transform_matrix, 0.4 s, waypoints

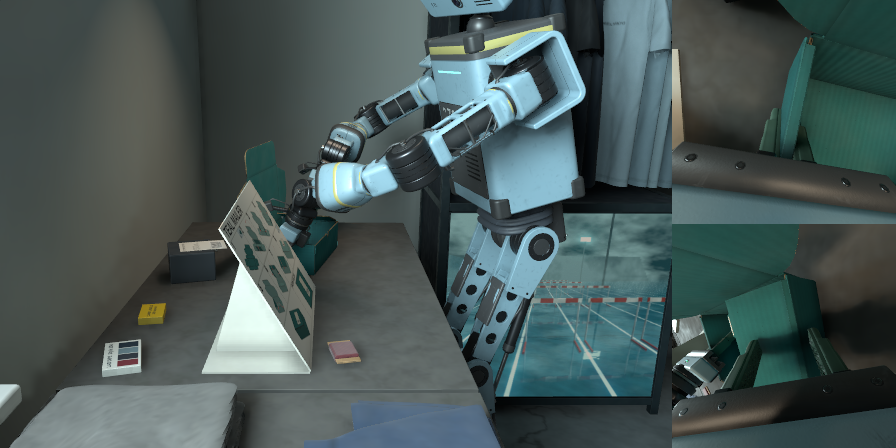R 481 -156 96, 48 36 -80, -33 -77 -54, 59. L 587 62 25, 40 -18 -90, -39 -92 0, 9. Base. Camera 704 1601 540, -17 -95 -26, -99 17 1
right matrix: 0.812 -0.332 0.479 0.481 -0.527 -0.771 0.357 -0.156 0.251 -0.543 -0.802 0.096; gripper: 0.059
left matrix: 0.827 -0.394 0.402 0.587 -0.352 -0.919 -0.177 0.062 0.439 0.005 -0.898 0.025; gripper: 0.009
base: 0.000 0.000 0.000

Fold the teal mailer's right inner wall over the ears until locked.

right matrix: 0.814 -0.395 0.425 0.487 -0.432 -0.902 -0.009 -0.151 0.387 -0.177 -0.905 0.074; gripper: 0.050
left matrix: 0.830 -0.387 0.402 0.584 -0.344 -0.922 -0.178 0.062 0.439 0.009 -0.898 0.018; gripper: 0.004
base: 0.000 0.000 -0.001
